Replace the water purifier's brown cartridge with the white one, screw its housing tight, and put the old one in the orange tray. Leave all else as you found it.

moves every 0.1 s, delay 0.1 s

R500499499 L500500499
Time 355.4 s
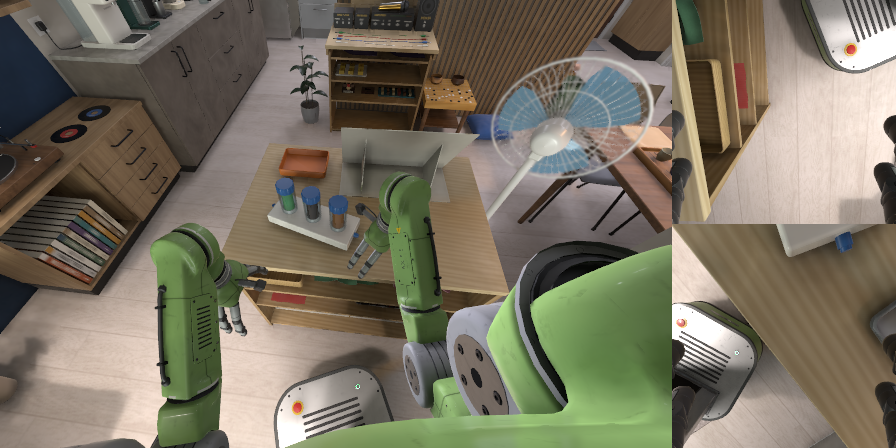C555 R530653331489599509567501574126t518426647i518574647m482574647r482426647e547626257 L450653299509599506482507402126t518574647i518426647m482426647r482574647e452622225

B500501497
B500503490
R500500499 L500499499 B501507480
B502511470
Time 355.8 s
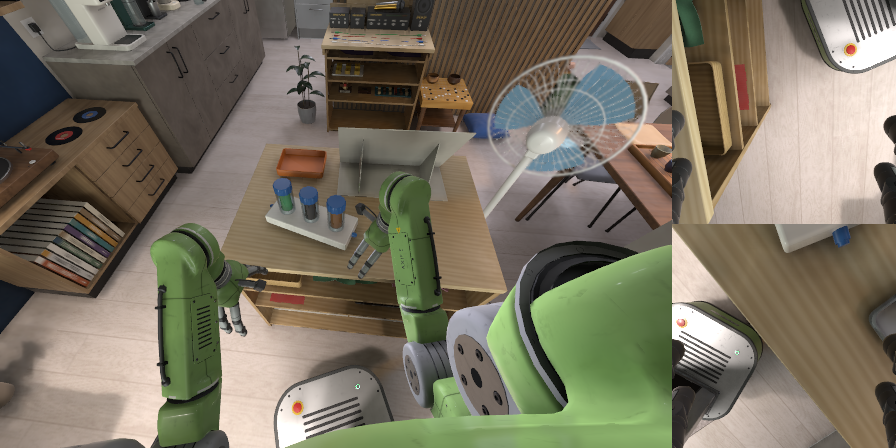C555 R529653331489599509567501574126t518426647i518574647m482574647r482426647e546626257 L450653299509599506482507402126t518574647i518426647m482426647r482574647e452622225

B502514460
B502516452
B503519444
B503522437
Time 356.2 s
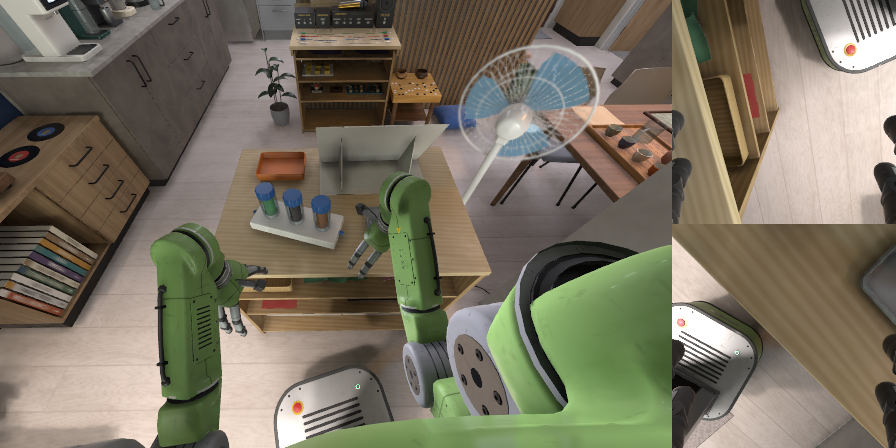C555 R529653331489599509567501574126t518426647i518574647m482574647r482426647e547626257 L450653299509599506481507402126t518574647i518426647m482426647r482574647e452622225

B503524431
B504525426
B505526423
B505527421
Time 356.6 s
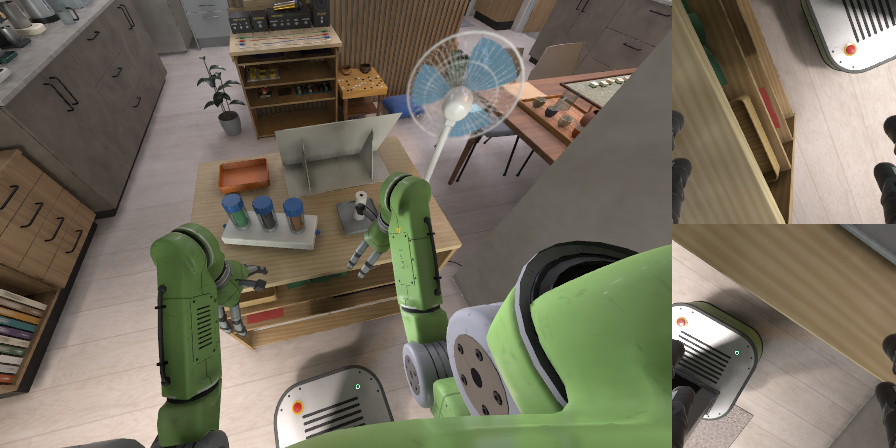C555 R529653331489599509567501574126t518426647i518574647m482574647r482426647e547626258 L450653299509599506482507402126t518574647i518426647m482426647r482574647e452622226

B505527420
B505527420
B504526423
B504525425
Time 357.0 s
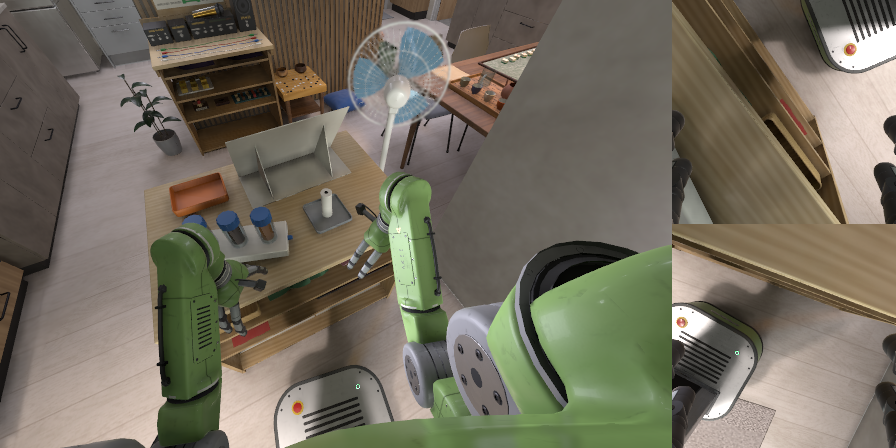C555 R530653331489599509567501574126t518426647i518574647m482574647r482426647e547626257 L450653299509599506482507402126t518574647i518426647m482426647r482574647e453622225

B504524429
B503522436
B503519443
B503517450
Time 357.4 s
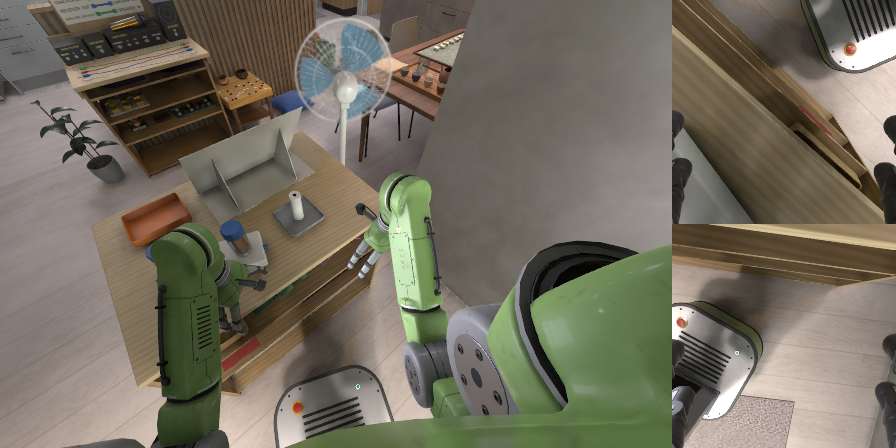C555 R530653331489599509567501574126t518426647i518574647m482574647r482426647e547626259 L450653299509599506482507402126t518574647i518426647m482426647r482574647e454622225

B502514458
B501511468
B501507478
B500504488
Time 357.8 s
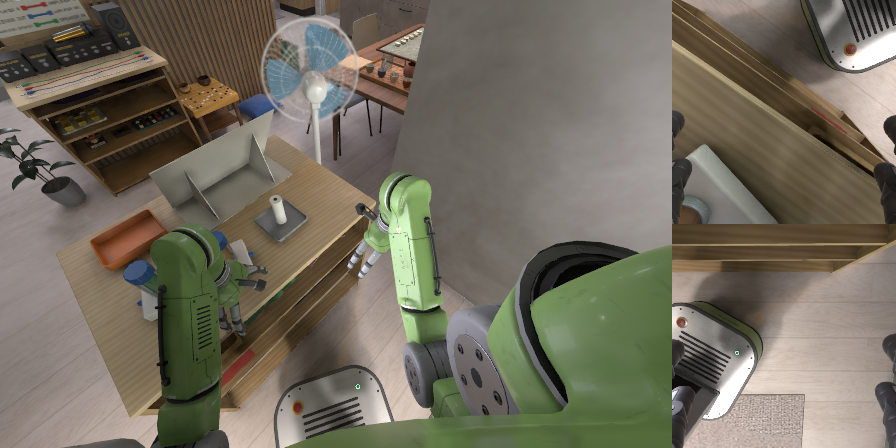C555 R530653331489599509567501574126t518426647i518574647m482574647r482426647e547626257 L450653299509599506482507402126t518574647i518426647m482426647r482574647e453622225

hold
hold
hold
hold
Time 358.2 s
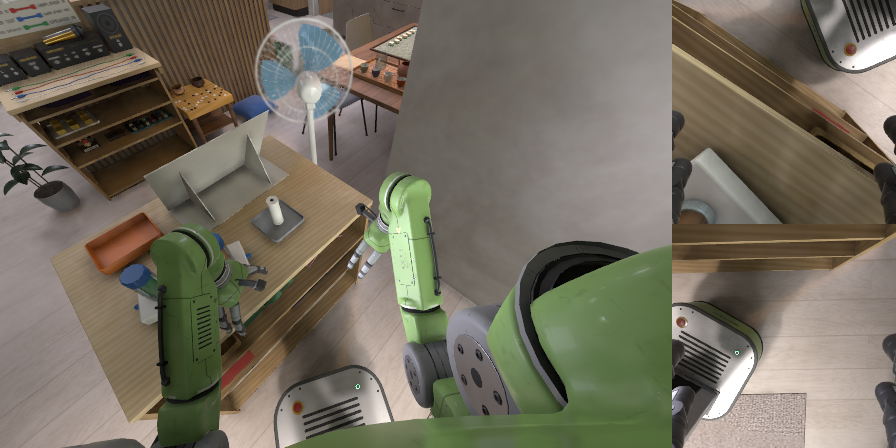C555 R529653331489599509567501574126t518426647i518574647m482574647r482426647e547626257 L450653299509599506482507402126t518574647i518426647m482426647r482574647e452622225

hold
R487497500500496499500t500505500i500495500m500495500r500505500 L492493506502509502500t500495500i500505500m500505500r500495500
R473495500500491498500t500510500i500490500m500490500r500510500 L484486513504519505500t500489500i500511500m500511500r500489500
R462493501501487498500t500511500i500489500m500489500r500511500 L478481520504527507500t500489500i500512500m500512500r500488500
R455491501501485498500t500509500i500489500m500489500r500511500 L473477525505533509500t500491500i500511500m500511500r500489500e495488525
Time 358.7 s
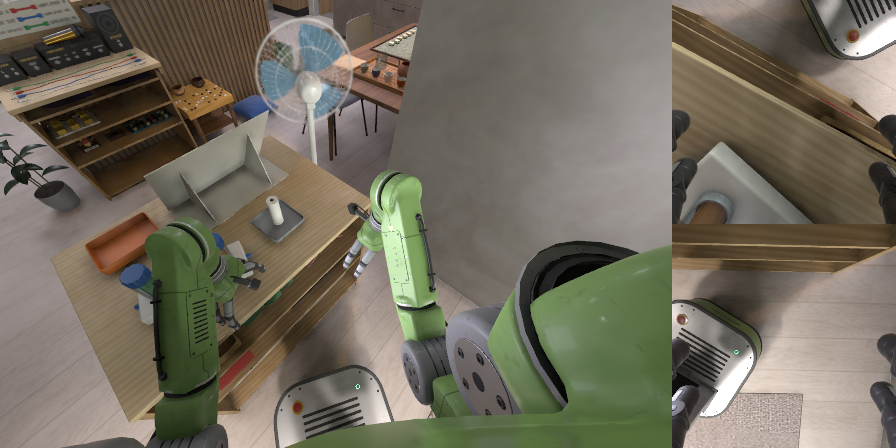C555 R522652331491599508561500580116t518434647i518566647m482566647r482434647e545624261 L445649303505600508463509408115t518566647i518435647m482435647r482565647e452617230

R451490501501484498500t500507500i500489500m500489500r500511500 L470475526505536510500t500494500i500511500m500511500r500489500
R450490501500483498500t500505500i500489500m500489500r500511500 L469475526504536511500t500495500i500511500m500511500r500489500e493492527
R450490501500483499500t500505500i500489500m500489500r500511500 L468477524503536512500t500494500i500511500m500511500r500489500
R450490501500483499500t500506500i500489500m500489500r500511500 L466480522503537512500t500493500i500511500m500511500r500489500e491497525
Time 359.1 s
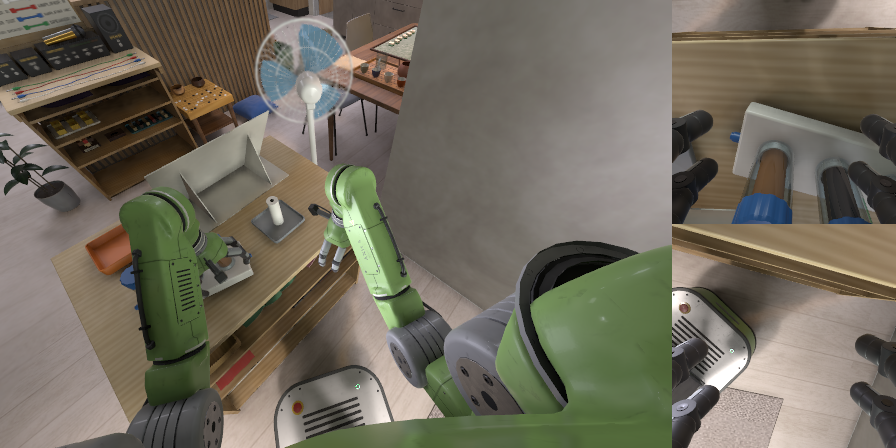C555 R501649332493600506539497592093t518443647i518552647m482552647r482448647e537620269 L432640315496599513420505441092t518557647i518448647m482448647r482552647e449613242

R450490501501483499500t500508500i500489500m500489500r500511500 L464482520502537513500t500492500i500511500m500511500r500489500e490500523
R450489501501483499500t500509500i500496500m500496500r500504500 L462484518501536514500t500492500i500511500m500511500r500489500e489499521
R450489501500483499500t500509500i500496500m500496500r500504500 L461487516500535514500t500491500i500505500m500505500r500495500e488500518
R450490501500483499500t500509500i500496500m500496500r500504500 L459490514499535515500t500491500i500504500m500504500r500496500
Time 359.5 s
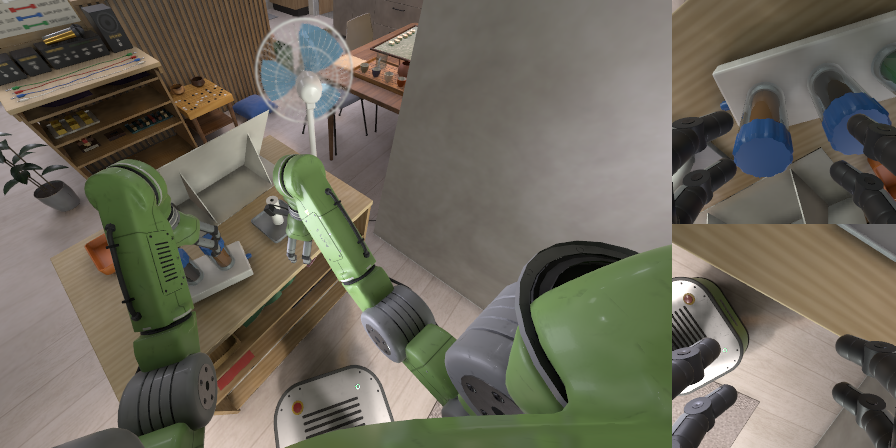C555 R479644333495600504514496599073t518453647i518542647m482542647r482458647e525613277 L415632324487597519401488492069t518547647i518461647m482461647r482539647e444612251

R450490501500482499500t500500499i500493499m500493499r500507499 L457493512498535516500t500491500
R450490501500482499500t500514497i500474494m500474494r500526494 L455495511497535516500t500498500i500509499m500509499r500491499
R450490501500483499500t500502500i500498500m500498500r500502500 L455496511496535516500t500486497i500525494m500525494r500475494
R451489502500483500500t500501501i500507501m500507501r500493501e464480515 L454496510496535517500t500495499i500505499m500505499r500495499
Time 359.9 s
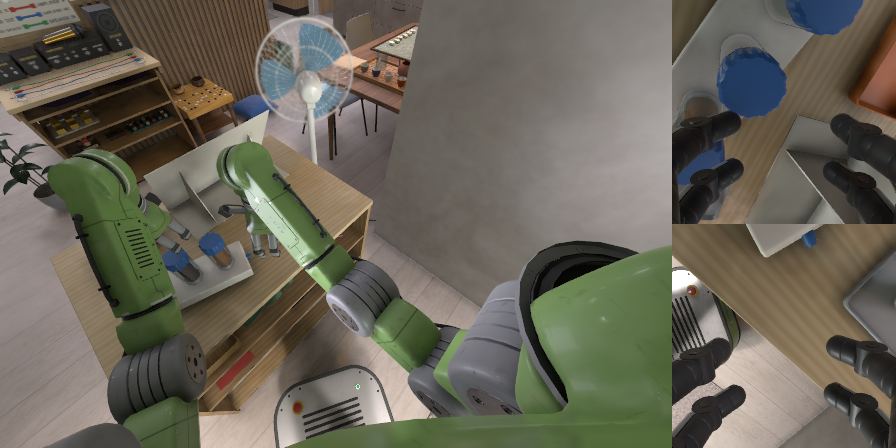C555 R457640333498600502488498599046t518465646i518526644m482526644r482474644e509605285 L396629330477594524416468543054t518538647i518468646m482468646r482532646e437610256

R451489502500483500500 L454497510495534518500t500501500i500491501m500492501r500508501
R451490502500483500500t500499500 L456497509494533518500i500486503m500486503r500514503
R453490502500484500500 L458500507494533519500t500503501
R457490502500485501500 L460503503493533519500
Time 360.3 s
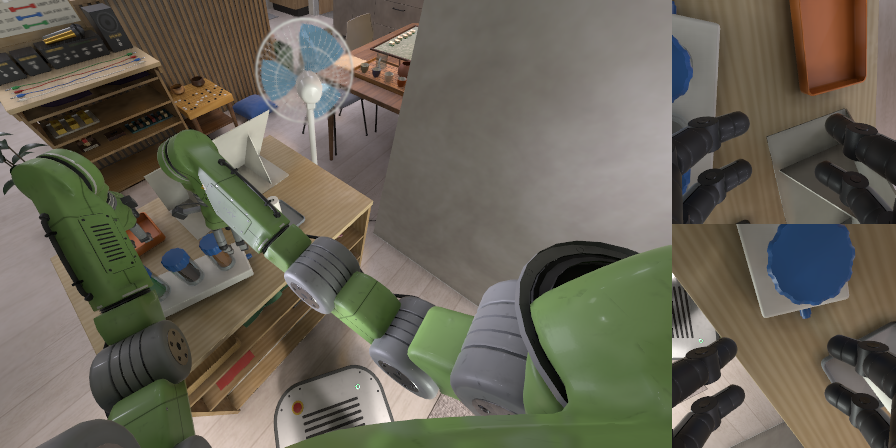C555 R435637334500600501463500593060t518462647i518537646m482537646r482463647e493595291 L376628335468590530458458580053t518536646i518466647m482466647r482534647e431609259

R466492501500488501500 L464508498491532520500i500499500
R477494500500491501500 L467511495491532521500
R490496500 L472517490490531521500
L475521485489530521500
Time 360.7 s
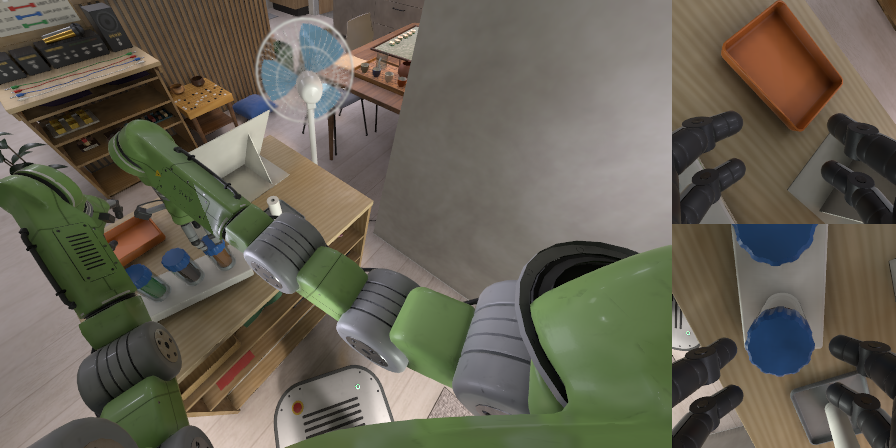C555 R422634334501600500448501586060t518462647i518538646m482538646r482462646e485587293 L359632334459584536513466593055t518536647i518465647m482465647r482535647e429613255

L480525480488529521500
R502499500 L483526479489527519500
L488523481491521515500
L493517486494514511500
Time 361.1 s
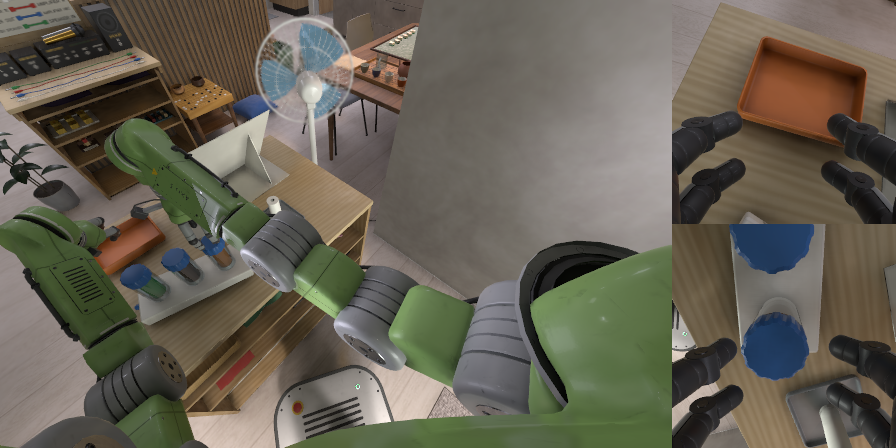C555 R421634335500600500449500586060t518462647i518538646m482538646r482462646e484587293 L349643327452577541557492582055t518536647i518464647m482465647r482535647e431620247

L497509492497507506500
hold
L502499499500500501500
hold
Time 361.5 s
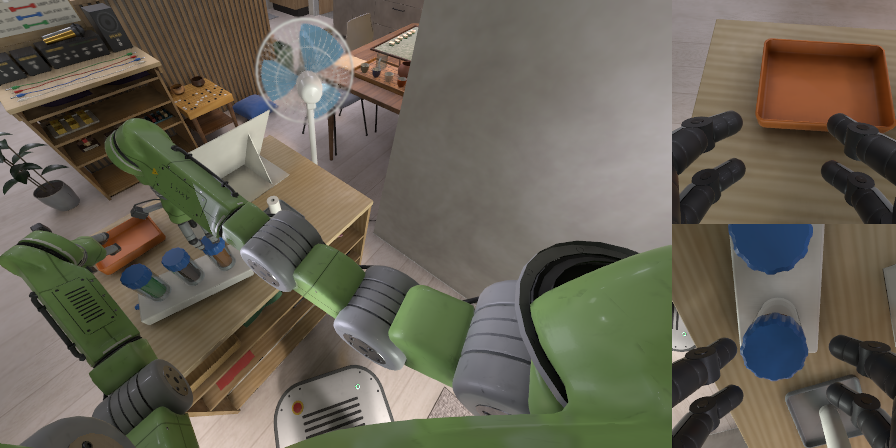C555 R421634335500600500449500586060t518462647i518538646m482538646r482462646e485587293 L348646324450575543565500576055t518536647i518464647m482465647r482535647e432622245

hold
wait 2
R502499499
R503499499 L502498499
hold
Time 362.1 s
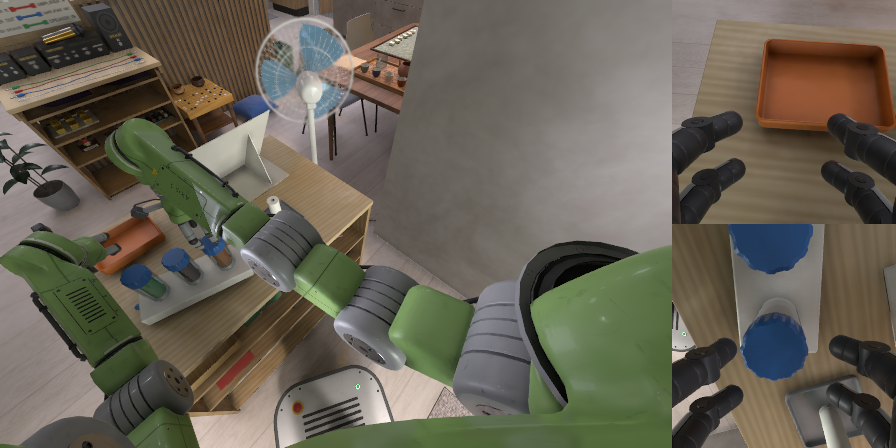C555 R421634335500600500449500586060t518462647i518538646m482538646r482462646e485587293 L348646324450575542564500576055t518536647i518464647m482465647r482535647e433622245

R502499499500499500500
hold
hold
R502507496500506500500
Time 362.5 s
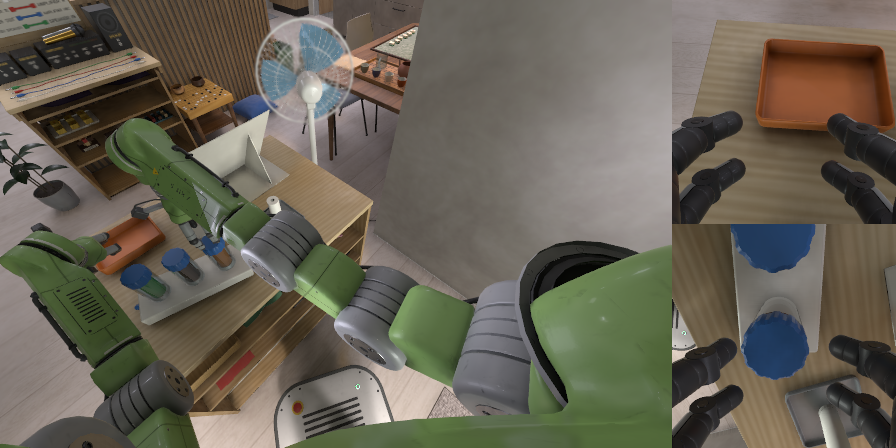C555 R421634335500600500448500585060t518462647i518538646m482538646r482462646e485587293 L348646324450575542564500576055t518536647i518464647m482465647r482535647e432622245

R503514493500511500500
R502519494500509500500
R502519496500505500500
R502518498
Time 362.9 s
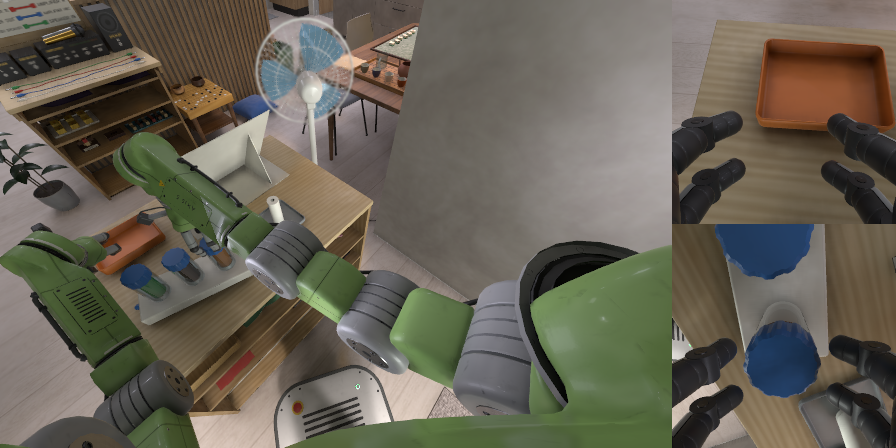C555 R422643333501600500459501591060t518462647i518538646m482538646r482462646e485594292 L348646324450575542564500576055t518536647i518464647m482465647r482535647e432622245

R501514499
R501508499
R502502499
hold
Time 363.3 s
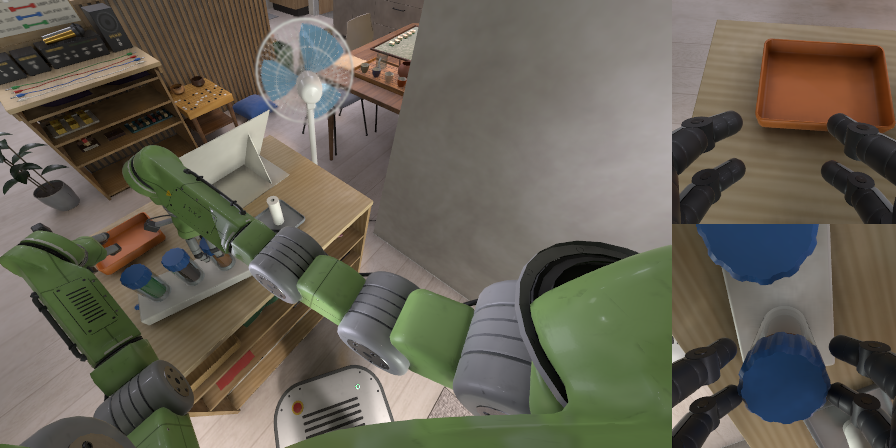C555 R422646333501600500459501591060t518462647i518538646m482538646r482462646e486596292 L348646324450575542564500576055t518536647i518464647m482465647r482535647e433622245

hold
Rt500503500i500497500m500497500r500503500
Rt500508500i500492500m500492500r500508500
Rt500512500i500488500m500488500r500512500
Rt500504499i500495499m500495499r500505499
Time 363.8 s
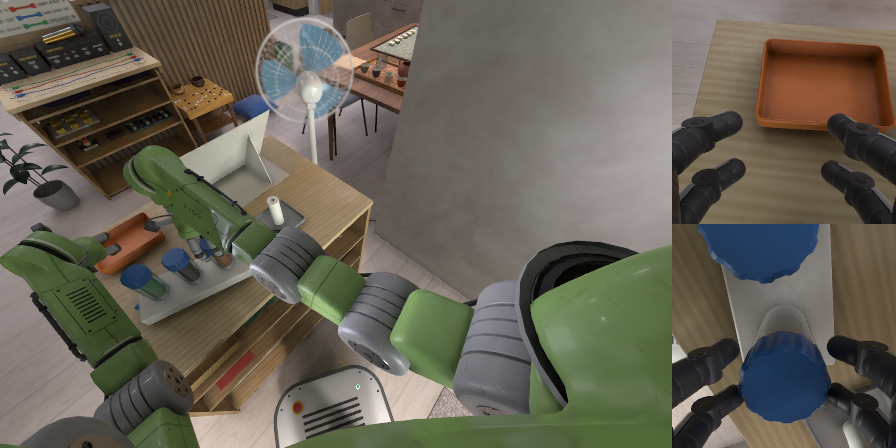C555 R422646333501600500459500591050t518467647i518533647m482533647r482467647e486596292 L348646324450575542564500576055t518536647i518464647m482465647r482535647e432622245

Rt500514496i500479494m500479494r500522494
Rt500527489i500462483m500460482r500540482
R501498499500499501500t500535484i500452473m500450472r500551472
R501498499500493501500i500453474
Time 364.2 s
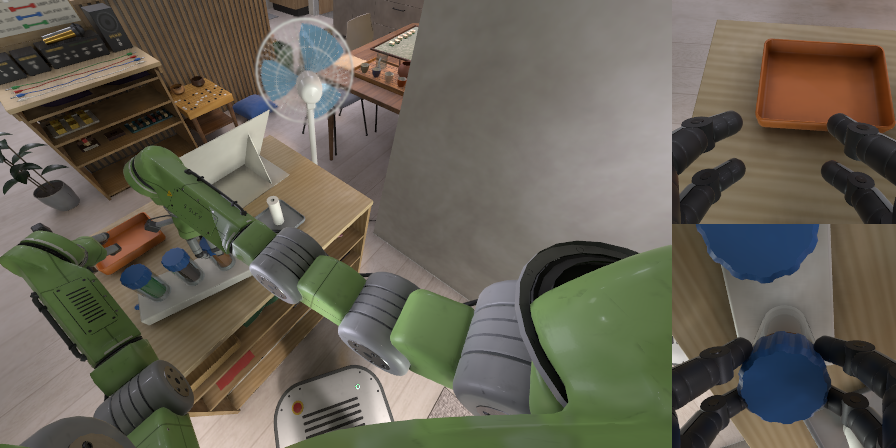C555 R422646333501600500459501591038t519473645i518527645m482528646r482471646e486596292 L348646324450575542564500576055t518536647i518464647m482465647r482535647e433622245

R501497499500487500500m500452473
R501497499501484500500
R501497499501482501500
R501497499500482501500e500492501 Le499501501
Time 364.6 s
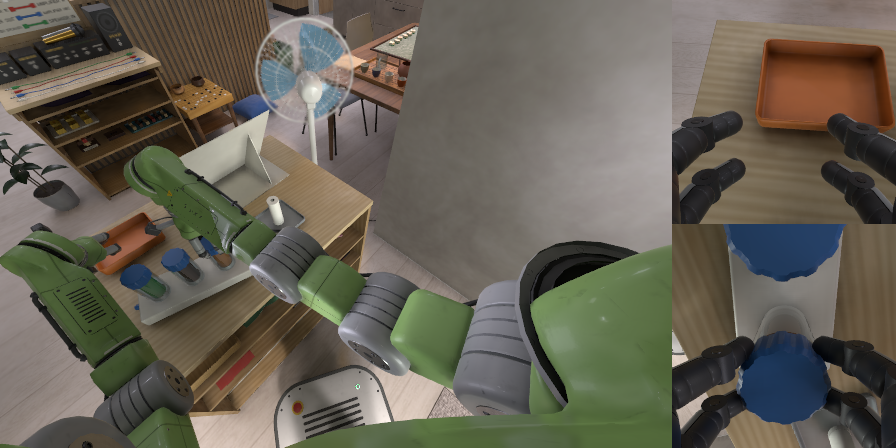C555 R422646333500600500442500582037t520474645i518526645m482528645r482472646e486596291 L348646324450575542564500576055t518536647i518464647m482465647r482535647e433622245

R501497499500484500500
R501497499500490500500
hold
hold
